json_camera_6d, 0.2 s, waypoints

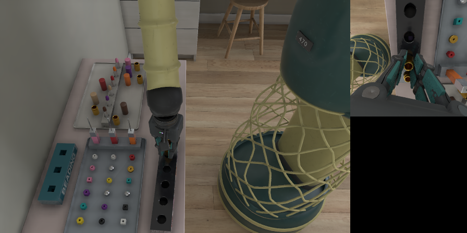R -22 93 836, 1 60 80, -94 -26 21, 19. Camera 796, 0 -61 -79
{"arm": {"position": [-0.022, 0.093, 0.836], "rotation": [-0.331, 0.755, -0.567, -0.944, -0.257, 0.209], "gripper": 0.019}}

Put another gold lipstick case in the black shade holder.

{"arm": {"position": [-0.022, 0.096, 0.840], "rotation": [-0.331, 0.754, -0.567, -0.944, -0.257, 0.209], "gripper": 0.000}}
